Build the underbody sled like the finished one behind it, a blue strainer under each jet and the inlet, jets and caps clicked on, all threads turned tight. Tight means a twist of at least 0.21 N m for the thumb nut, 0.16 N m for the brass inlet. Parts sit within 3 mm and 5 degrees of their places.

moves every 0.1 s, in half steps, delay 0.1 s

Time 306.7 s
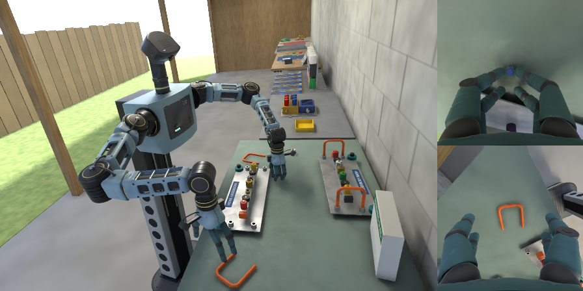C525 R480645398500600500437500578112t518435631i519565631m481565631r481435631e404594413 L552684535500600500515500401013t519514631i519485631m481485631r481514631e530594600

Lt500496500i500504500m500504500r500495500
Lt500501500i500499500m500504500r500495500
Lt500501500i500499500m500504500r500495500
Lm500504500r500495500
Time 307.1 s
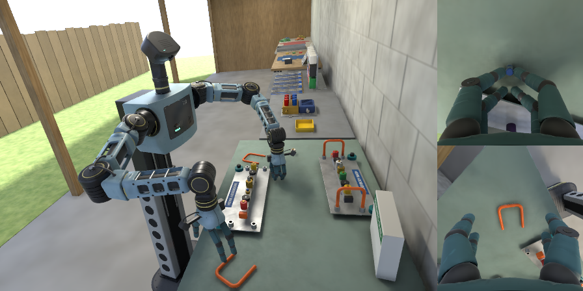C525 R480645398500600500437500578112t518435631i519565631m481565631r481435631e404594413 L552684535500600500515500401011t519513631i519486631m481489631r481508631e530594600

Lm500504500
L497498503m500504500
L497486503t500499500i500501500m500501500
L493470501500504500500t500493497i500510496m500509496r500490495
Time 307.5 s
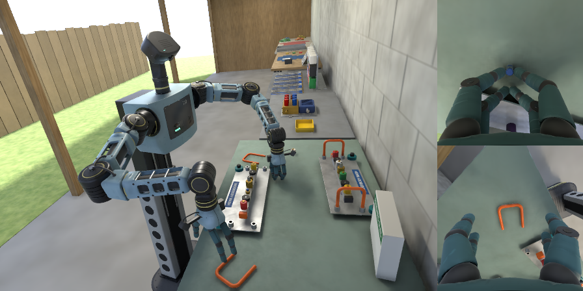C525 R480645398500600500437500578112t518435631i519565631m481565631r481435631e404594413 L552684535500600500515500401011t519513631i519486631m481492631r481506632e530594600

L475450492500516500500t500495500i500505500m500504500r500498499
L448434481500534500500t500498499i500504499m500505498r500495498
L418426469500552500500t500493497i500512495m500513494r500487494
L396424461500566500500t500488494i500521489m500520488r500479488e506466488
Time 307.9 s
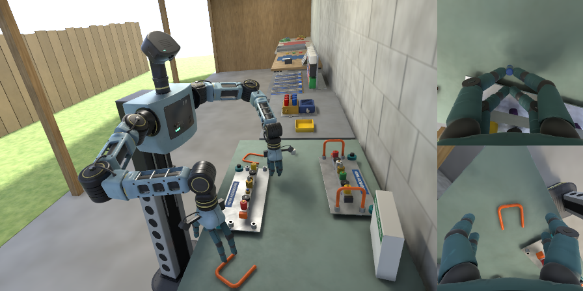C525 R480645398500600500437500578112t518435631i519565631m481565631r481435631e404594413 L547675533500600500504500400008t519511631i519487631m481493631r481505631e530591602

L385424457501572502500t500487493i500522488m500522487r500477486e508462475
L381426455501574502500t500487494i500522489
L389432459501570502500
L401444464501564502500
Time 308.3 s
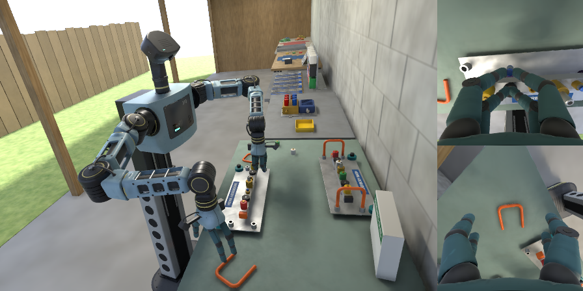C525 R480645398500600501437500578112t518435631i519565631m481565631r481435631e404594413 L528662526501600500463500407006t519510630i519488630m481494631r481504631e531585600

L423474472501550502500
L445506480500536503500
L470526491
L486528499498508501500
